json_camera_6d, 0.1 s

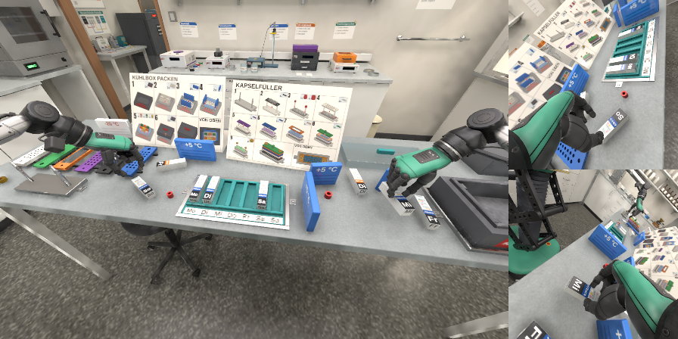R 400 68 507, 1 76 65, -100 2 -1, 10, tips 15 29 124, 16 64 125, 7 44 68, -10 40 60, -21 40 55. L -380 1 566, 1 76 65, -80 40 -45, 17, tips 15 -24 124, 15 -69 125, 7 -43 74, -10 -40 66, -22 -39 59. Base. Head 3 36. Camera 1341, 0 -75 -66
{"right": {"position": [0.400, 0.068, 0.507], "rotation": [0.020, 0.647, -0.762, -1.000, 0.019, -0.010], "gripper": 0.010, "thumb": [0.015, 0.029, 0.124], "index": [0.016, 0.064, 0.125], "middle": [0.007, 0.044, 0.068], "ring": [-0.010, 0.040, 0.060], "little": [-0.021, 0.040, 0.055]}, "left": {"position": [-0.380, 0.001, 0.566], "rotation": [0.600, 0.514, -0.613, -0.800, 0.397, -0.449], "gripper": 0.017, "thumb": [0.015, -0.024, 0.124], "index": [0.015, -0.069, 0.125], "middle": [0.007, -0.043, 0.074], "ring": [-0.010, -0.040, 0.066], "little": [-0.022, -0.039, 0.059]}, "base": [0.000, 0.000, 0.000], "head": [0.051, 0.627]}

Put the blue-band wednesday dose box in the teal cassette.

{"right": {"position": [0.378, 0.031, 0.478], "rotation": [0.017, 0.647, -0.762, -1.000, 0.016, -0.008], "gripper": 0.000, "thumb": [0.016, 0.041, 0.120], "index": [0.017, 0.052, 0.121], "middle": [0.007, 0.044, 0.065], "ring": [-0.010, 0.041, 0.058], "little": [-0.021, 0.040, 0.054]}, "left": {"position": [-0.380, 0.001, 0.566], "rotation": [0.600, 0.514, -0.613, -0.800, 0.398, -0.449], "gripper": 0.018, "thumb": [0.015, -0.024, 0.124], "index": [0.015, -0.069, 0.125], "middle": [0.007, -0.044, 0.074], "ring": [-0.010, -0.041, 0.066], "little": [-0.021, -0.039, 0.059]}, "base": [0.000, 0.000, 0.000], "head": [0.051, 0.627]}
